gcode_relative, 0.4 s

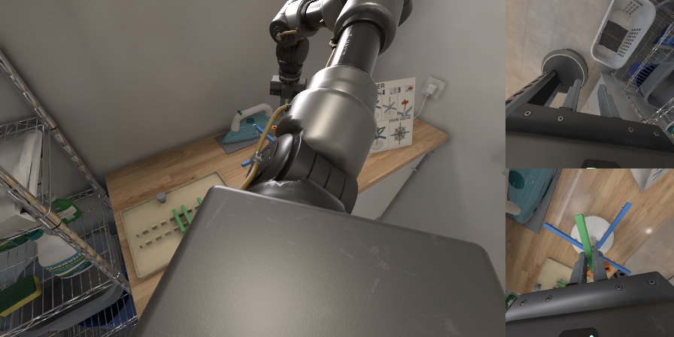R 158 -786 1178, 0 0 -100, -100 -6 0, 11. L 372 189 1025, 0 0 -100, 87 -50 0, 32. Head -74 46. Camera 72 -78 1626, 19 -67 -72, -96 -28 0

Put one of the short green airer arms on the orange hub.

T1 G91 G1 X0.0 Y0.8 Z-9.3 A0.0 B0.0 C0.0 S0.0
